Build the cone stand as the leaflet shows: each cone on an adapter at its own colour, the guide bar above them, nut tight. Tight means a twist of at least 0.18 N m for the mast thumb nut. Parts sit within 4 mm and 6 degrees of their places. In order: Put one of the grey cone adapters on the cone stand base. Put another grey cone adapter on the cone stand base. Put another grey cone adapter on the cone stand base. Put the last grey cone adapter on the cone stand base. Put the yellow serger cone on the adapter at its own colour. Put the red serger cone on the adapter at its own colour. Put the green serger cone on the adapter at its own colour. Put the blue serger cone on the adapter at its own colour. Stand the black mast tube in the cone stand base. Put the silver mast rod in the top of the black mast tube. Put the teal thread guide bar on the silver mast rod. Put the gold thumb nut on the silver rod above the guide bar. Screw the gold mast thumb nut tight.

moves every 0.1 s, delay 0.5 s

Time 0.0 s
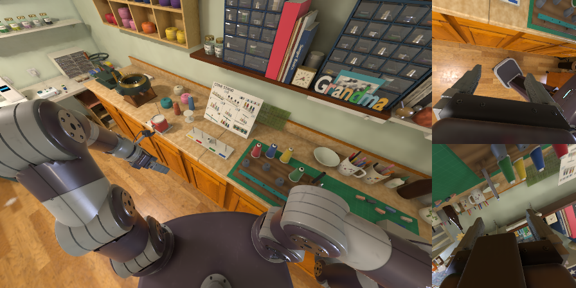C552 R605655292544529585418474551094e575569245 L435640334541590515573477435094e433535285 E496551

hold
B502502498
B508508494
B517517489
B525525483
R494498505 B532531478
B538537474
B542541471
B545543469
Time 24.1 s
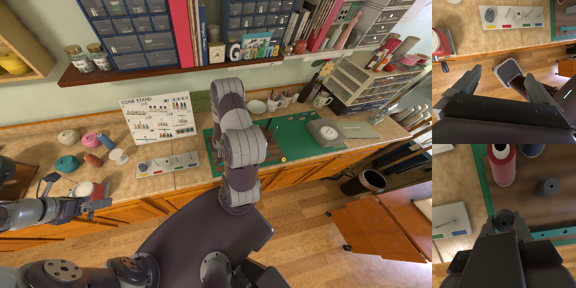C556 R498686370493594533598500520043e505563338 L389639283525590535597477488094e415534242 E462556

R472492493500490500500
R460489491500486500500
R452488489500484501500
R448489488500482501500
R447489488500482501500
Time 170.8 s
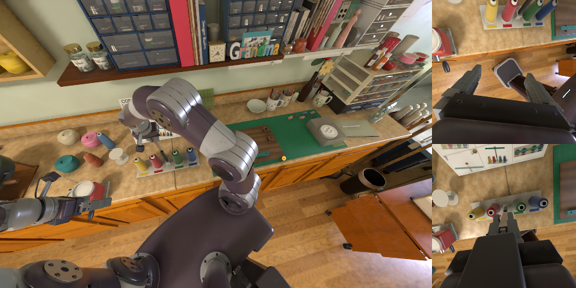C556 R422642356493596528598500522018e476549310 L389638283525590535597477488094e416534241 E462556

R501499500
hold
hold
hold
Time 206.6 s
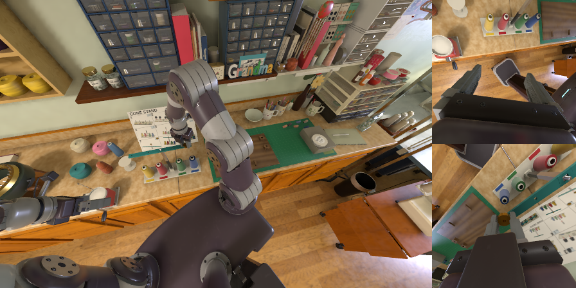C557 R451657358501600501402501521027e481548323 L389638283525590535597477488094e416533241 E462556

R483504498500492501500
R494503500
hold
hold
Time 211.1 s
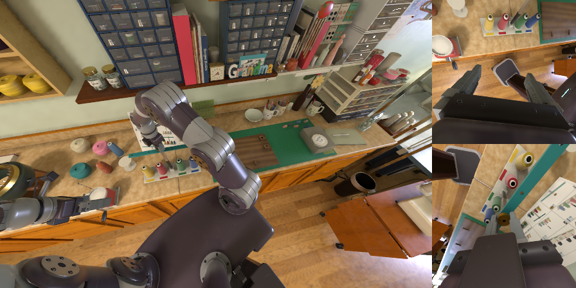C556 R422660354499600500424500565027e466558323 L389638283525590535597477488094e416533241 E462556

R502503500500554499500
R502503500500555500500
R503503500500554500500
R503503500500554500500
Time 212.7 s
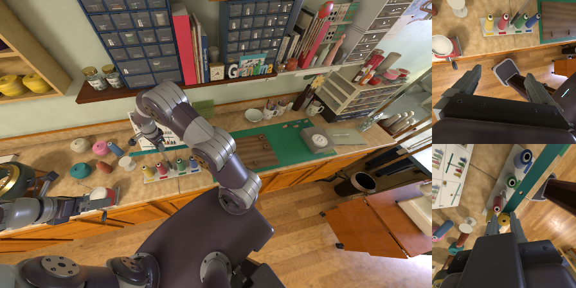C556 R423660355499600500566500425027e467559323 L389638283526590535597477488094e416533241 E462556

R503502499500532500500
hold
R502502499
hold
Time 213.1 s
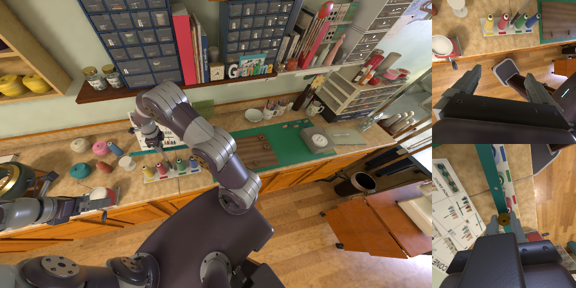C556 R423660354499600500490500401027e467559323 L389638283526590535597477488094e416533241 E462556

R502502499500500499514
R502502499500500499511
hold
hold
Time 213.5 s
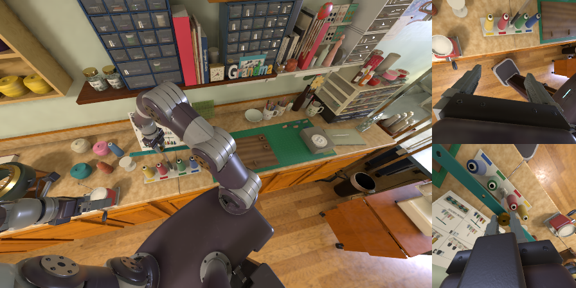C556 R423662354499600500462500407027e466559323 L389639283526590535597477488094e415534242 E462556

R502499500500499501500
R501499500500492501500
R501499500500483500500
R501499500500468500500
R501499500500454500500
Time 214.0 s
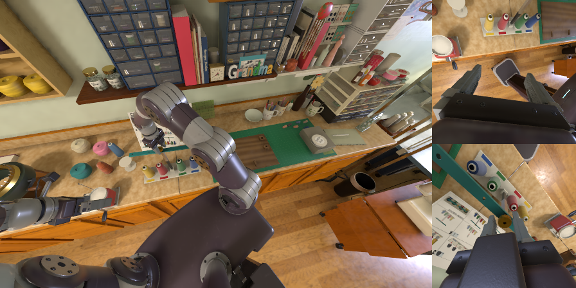C557 R423662354500600500462500407038e466559323 L389639283526590535597477488094e416534241 E462556

R501499499500448500500
R501499499500447500500
R501499499500447500500
R502499500499447500500
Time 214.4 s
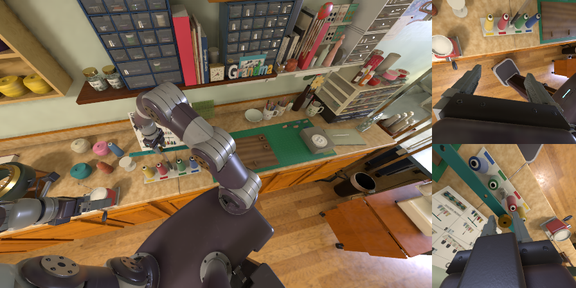C556 R423662354500600500482500402038e466559323 L389638283525590535597477488094e416534242 E462556

R502500500499447500500
R502500500500447500500
R501499499500447501500
R501499499500447500500
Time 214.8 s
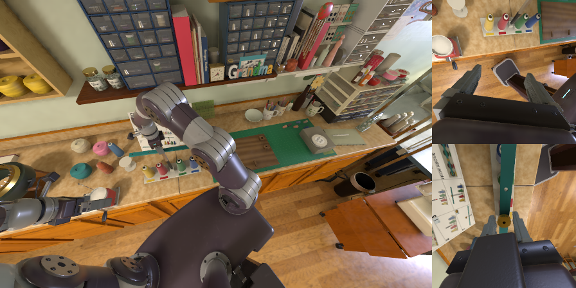C557 R423662354500600500557500418038e466559323 L389639283526590535597477488094e416534241 E462556

R502500499500447500500
R502500499500447500500
R501499500500448500500
R501499500500447500500
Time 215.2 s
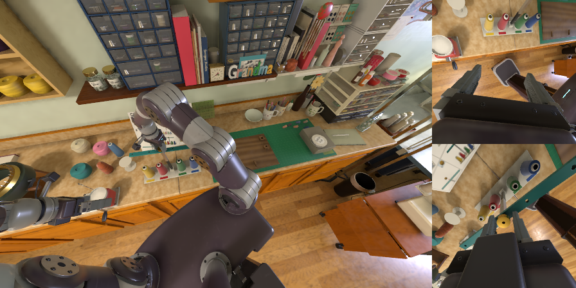C557 R423662354500600500597500475038e466560323 L389639283525590535597477488094e416534241 E462556

R502499499500447500500
R502499499500447500500
R501499500500447500500
R501499500500447500500
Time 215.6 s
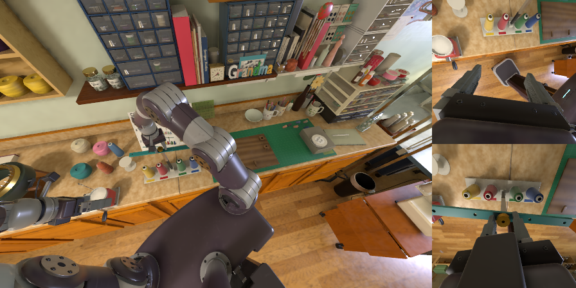C556 R423662354500600500579500562038e466560323 L389639283526590535597477488094e416534242 E462556

R501499499500447500500
R501499499500447500500
R502499500500447501500
R502499500500447501500
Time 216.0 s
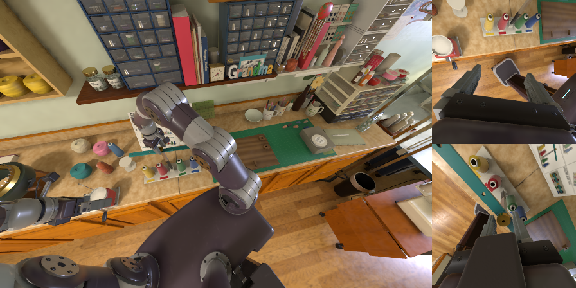C557 R423662354500600500509500600038e466560323 L389639283526590535597477488094e416534241 E462556

R502499500500447500500
R501499499500447500500
R501500499500447500500
R501500500500451501500
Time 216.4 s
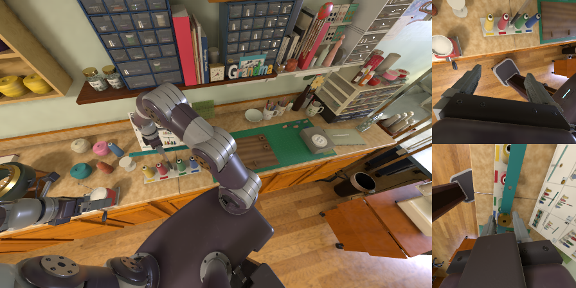C557 R423662354500600500434500575038e466560323 L389639283526590535597477488094e416534241 E462556

R501499500500470501500
R502499500500490500500
R502499499
R501499499500500500462
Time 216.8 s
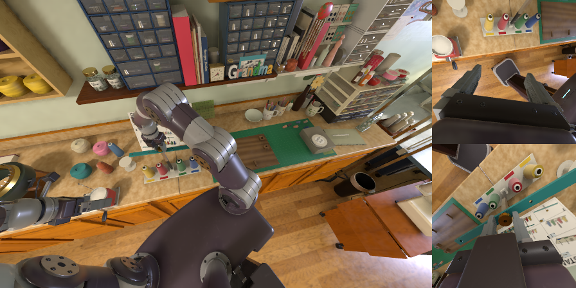C557 R423662354500600499401500513038e466560323 L389639283525590535597477488094e416534241 E462556

hold
hold
hold
R502499500500504500500
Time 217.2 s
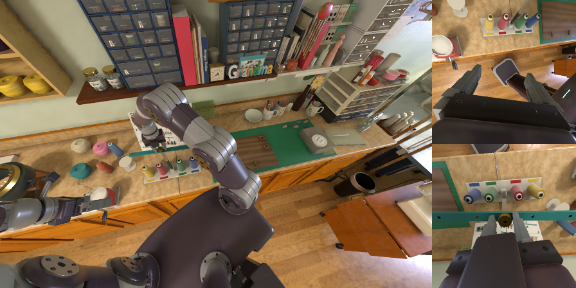C557 R423662354500600499406500466038e466560323 L389639283526590535597477488094e416534241 E462556

R502499500500524500500
R501499500501544500500
R501499500501552500500
R501499499500554500500
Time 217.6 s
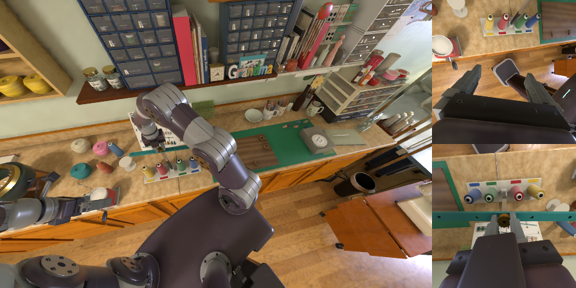C556 R423662354500600499406500466027e466560323 L389639283525590535597477488094e416534242 E462556

R502499499500554500500
R502499500500555500500
R501499500500555500500
R501499500501554500500
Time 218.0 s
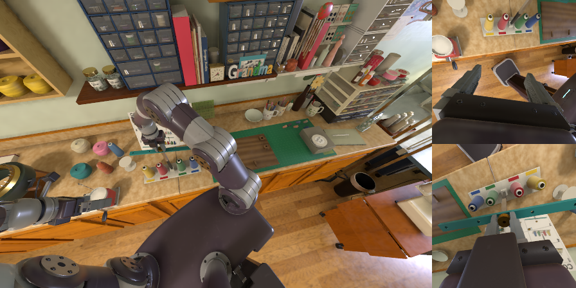C557 R423662354500600500400500501027e466560323 L389639283526590535597477488094e416534241 E462556

R502499500501554500500
R502499500500555500500e497498502 Le499501500
R501499500500555500500
R501499500500554500500
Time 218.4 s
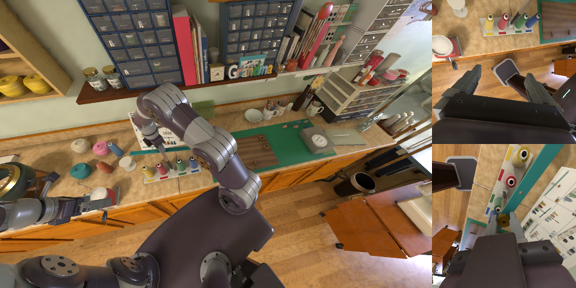C556 R423662354499600499442500581027e466560323 L389639283526590535597477488094e416534242 E462556

R502499500500554500500
R502499499500554499500
R502499499501555499500
R502499500501555499500
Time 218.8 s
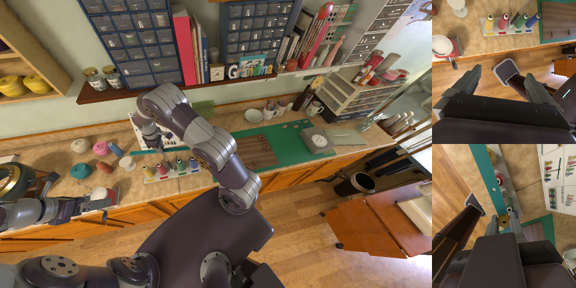C556 R423662354499600500521501598027e466559323 L389639283526590535597477488094e416534242 E462556

R502499500500554500500
R502499500500554500500
R502499500500555499500
R502499500500554499500
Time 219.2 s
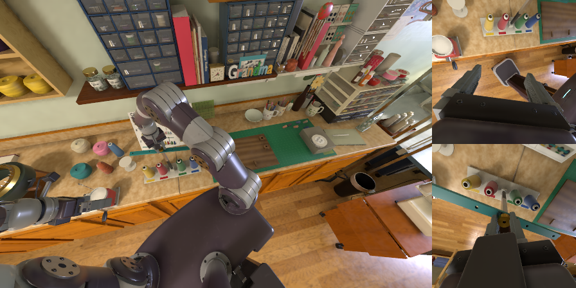C557 R423662354499600499581501559027e466559323 L389639283526590535597477488094e416534241 E462556

R502499499501554499500
R502499499501554499500
R502499499500554500500
R502499499500554500500
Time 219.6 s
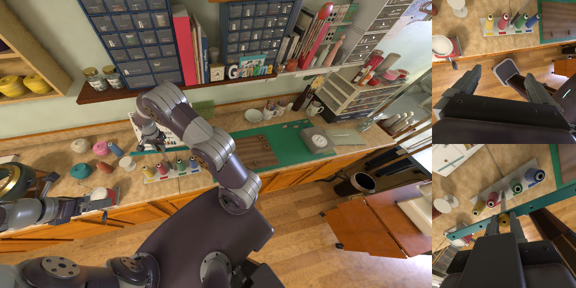C556 R423662354499600499598501479027e466559323 L389639283526590535597477488094e416534241 E462556

R501499500500555500500
R501499500500551500500
R501499500500531500500
R501498500500510500500
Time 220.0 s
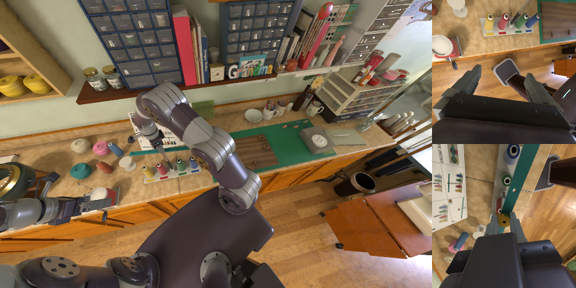C557 R423663354500600500550500413027e466559323 L389639283526590535597477488094e416534241 E462556

hold
hold
R502499499
hold
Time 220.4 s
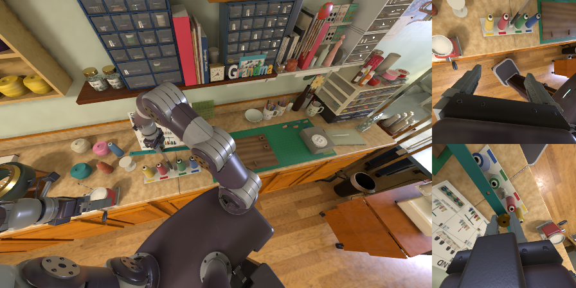C557 R423663354499600500471500404027e466560323 L389639283525590535597477488094e416534241 E462556

R502498499500500500515
R501498500500500500512
R501499500
hold
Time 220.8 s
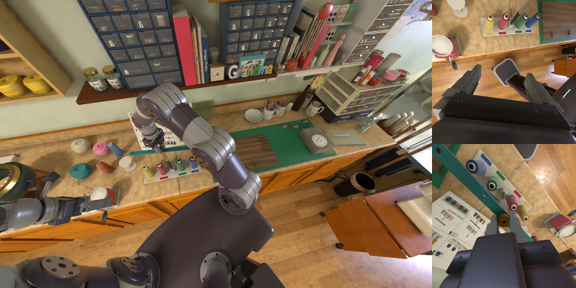C557 R423663354499600500462499407027e466560323 L389639283526590535597477488094e416534241 E462556

R502500499500488500500
R502499499500466500500
R501499500500451500500
R501499500500447500500
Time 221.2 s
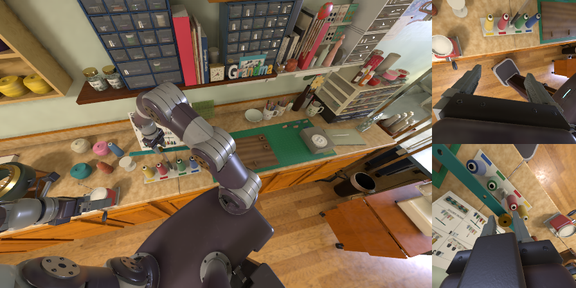C556 R423662354499600500462499407039e466560323 L389639283525590535597477488094e416534241 E462556

R502499499500446500500
R502499499500446501500
R501499499500447501500
R501500500500447500500
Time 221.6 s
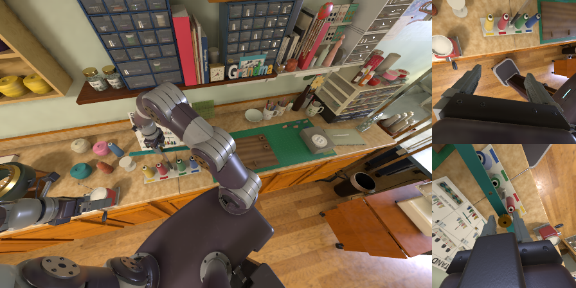C557 R423662354500600500496500400039e466560323 L389639283526590535597477488094e416534241 E462556

R501500500500446500500
R502499499500446500500
R502499499500446500500
R501499499500447500500
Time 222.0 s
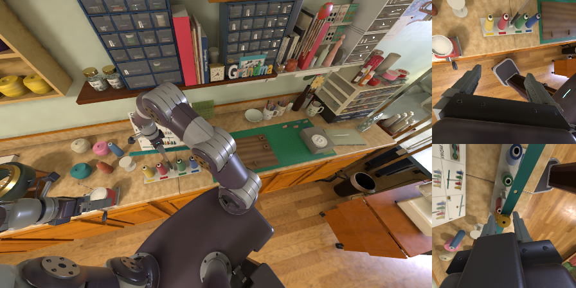C557 R423662354499600500577501437039e466559323 L389639283526590535597477488094e416534241 E462556

R501499500500446500500
R502499500500446500500
R502499500500446500500
R501499500500447500500
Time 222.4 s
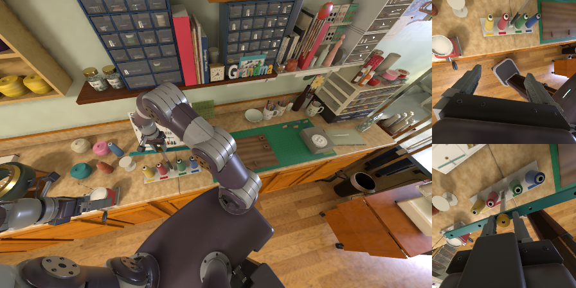C557 R423662354499600500599501514039e466560323 L389639283526590535597477488094e416534241 E462556

R501499499500447500500
R502500499500446500500
R502499499500446500500
R501499500500447500500
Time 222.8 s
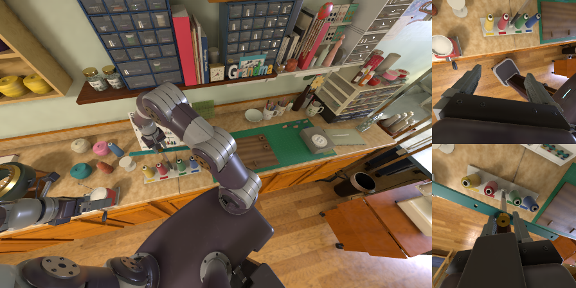C557 R423662354499600500556500583039e466560323 L389639283526590535597477488094e416534241 E462556

R501499500500447500500
R501499500500447501500
R501499499500446501500
R502499499500446500500
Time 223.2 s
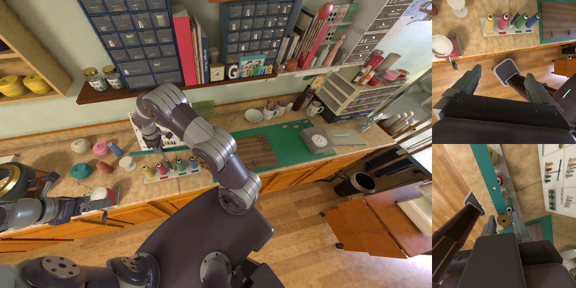C557 R423662354500600500477500597039e466560323 L389639283526590535597477488094e416534241 E462556

R502499500500447500500
R501500500500446501500
R501500499500446501500
R502499499501447500500
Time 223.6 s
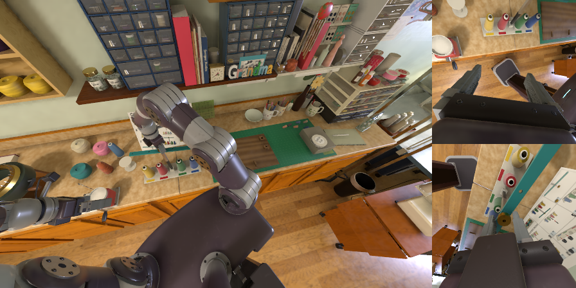C557 R423662354499600499413500549039e466560323 L389639283526590535597477488094e416534241 E462556

R502499500500459500500
R501499500500480501500
hold
R502499499500500500500
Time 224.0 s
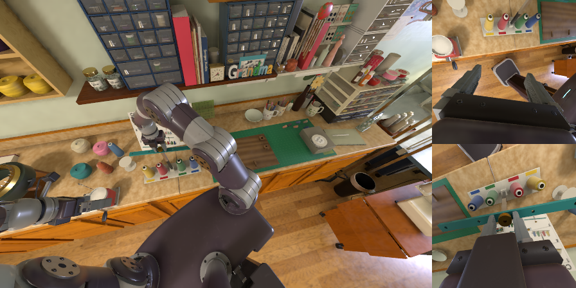C556 R423663354500600499402499479039e466560323 L389639283525590535597477488094e416534241 E462556

R501498499500501500462
hold
R501499500
hold
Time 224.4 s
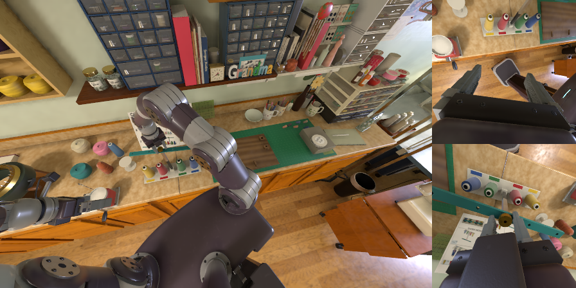C556 R423663354499600500423499436039e466560323 L389639283526590535597477488094e416534241 E462556

R502499499500512500500
R502499499500534500500
R501499500500549500500
R501499500500553500500
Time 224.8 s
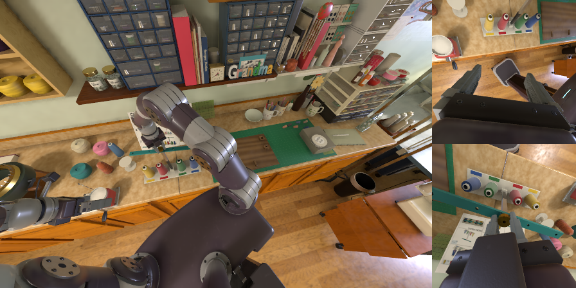C557 R423662354499600500423500436027e466560323 L389639283526590535597477488094e416534241 E462556

R502499500500554500500
R502499500500553500500
R502499500500554499500
R502499500500554499500e497498501 Le499501500
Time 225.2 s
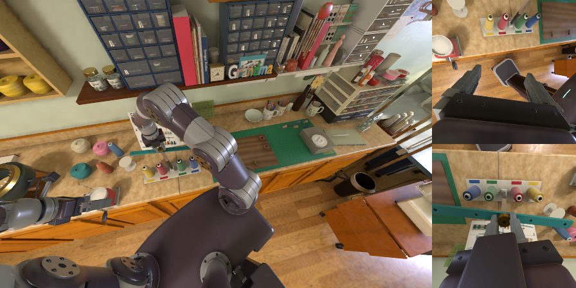C557 R423662354499600500403499476027e466560323 L389639283526590535597477488094e416534241 E462556

R502499499501554499500
R502499499501553499500
R502499499500553500500
R501499500500554500500
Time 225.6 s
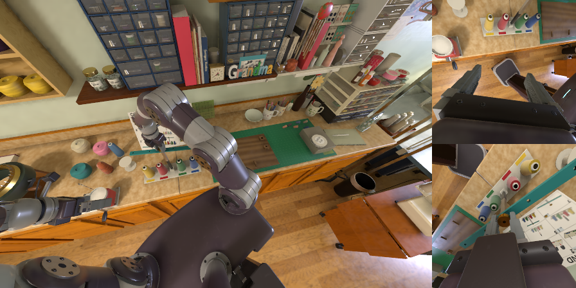C556 R423662354499600499417500556027e467560323 L389639283526590535597477488094e416534241 E462556

R501499500500554500500
R502499500500554500500
R502499500500554500500
R502499500500553499500
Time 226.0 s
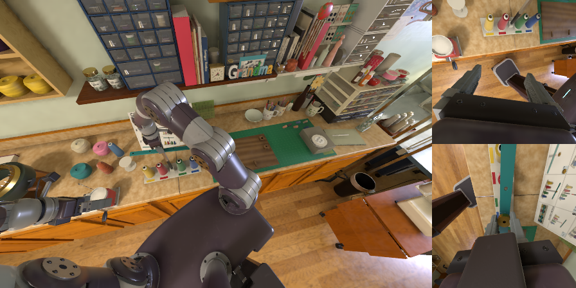C557 R423662354499600500484500599027e466559323 L389639283526590535597477488094e416534241 E462556

R502499500500554499500
R502499500501554499500
R502499499501553499500
R502499499500554499500
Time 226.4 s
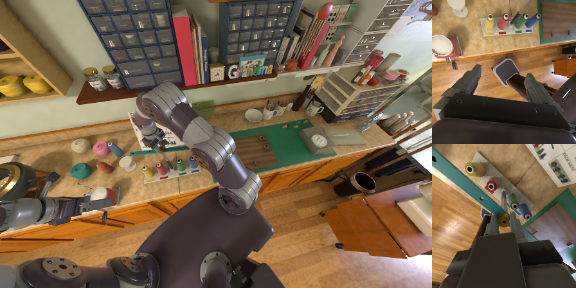C556 R423663354499600499562501578027e466559323 L389639283526590535597477488094e416534241 E462556

R502499500500554500500
R502499500500554499500
R502499500500553499500
R502499499500553499500
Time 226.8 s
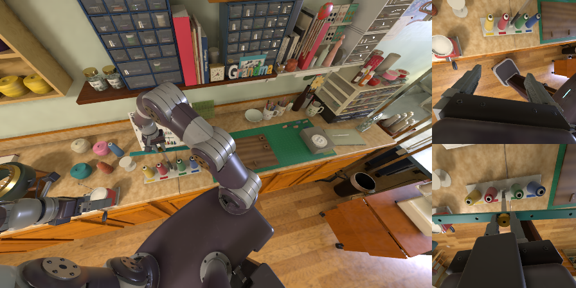C556 R423663354499600499598501518027e466560323 L389639283526590535597477488094e416534241 E462556

R502499499500554499500
R502499499500554499500
R502499499500554499500
R502499499500553499500
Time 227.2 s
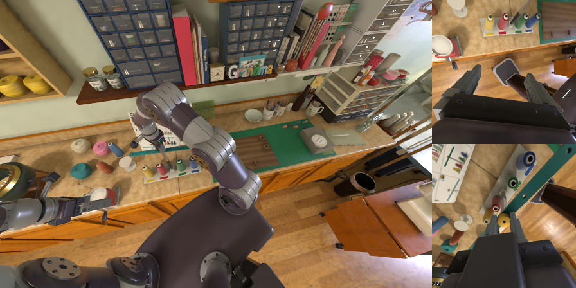C557 R423663354499600499573500432027e466560323 L389639283526590535597477488094e416534241 E462556

R502499499500541500500
R502499500500519500500
hold
hold
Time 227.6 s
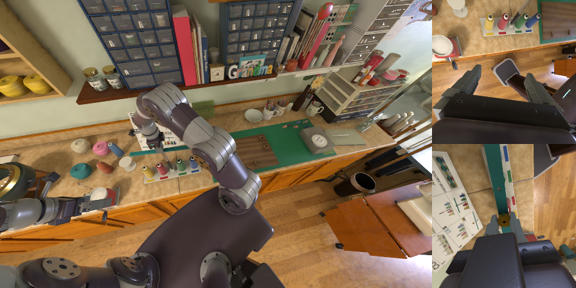C557 R423663354499600500509500400027e466560323 L389639283526590535597477488094e416534241 E462556

hold
R502499499500500500514
R502499499500501500511
hold
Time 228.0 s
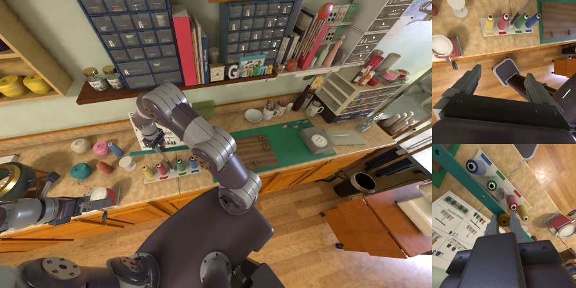C557 R423663354499600500462499407027e466560323 L389639283526590535597477488094e416534241 E462556

hold
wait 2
R501499500500487500500
R501499500500465500500
R501499499500451500500
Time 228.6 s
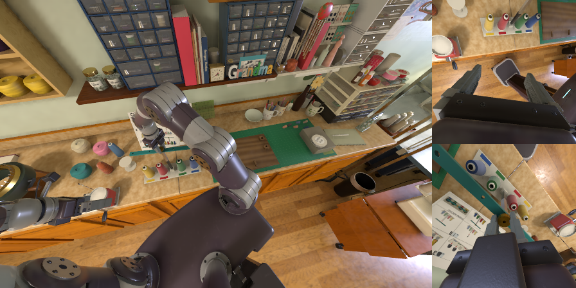C557 R423663354499600500461499408033e466560323 L389639283526590535597477488094e416534241 E462556

R502499499500447500500
R502499499500446500500
R501499499500446500500
R501499500500446501500
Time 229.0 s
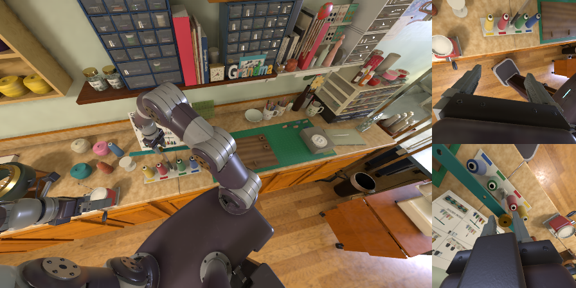C557 R423662354499600500476499403038e466560323 L389639283525590535597477488094e416534241 E462556

R501499500500447501500
R502499500500447500500
R502499499500446500500
R501499499500446500500
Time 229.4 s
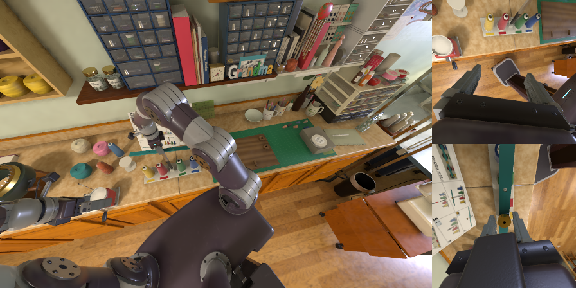C557 R423663354500600500554500416038e466560323 L389639283526590535597477488094e416534241 E462556

R501499499500446500500
R501499500500447500500
R502499500500447500500
R502500500500446500500
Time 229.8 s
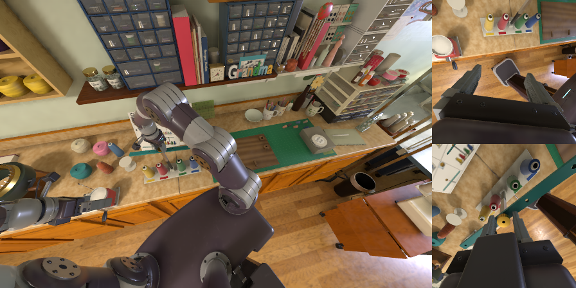C557 R423662354499600500596501473038e466560323 L389639283525590535597477488094e416534241 E462556

R501499500500446500500
R501499499500447500500
R501499499500447500500
R502499499500446500500
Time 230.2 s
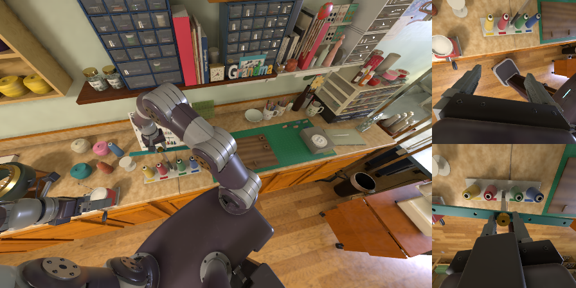C556 R423662354499600500579500561038e466560323 L389639283526590535597477488094e416534241 E462556

R502499500500446500500
R501499500500446501500
R501499499500447501500
R502499499500447500500
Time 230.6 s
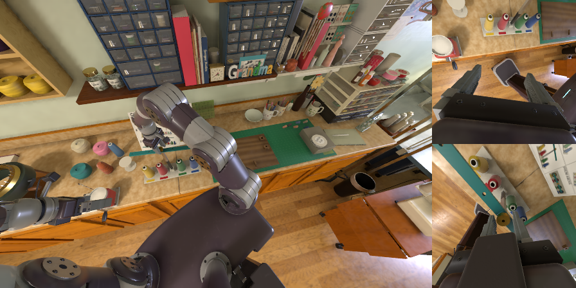C557 R423662354500600500519500598038e466560323 L389639283525590535597477488094e416534241 E462556

R502499500500446500500
R501499500500446500500
R501499500500447501500
R501500499500446501500
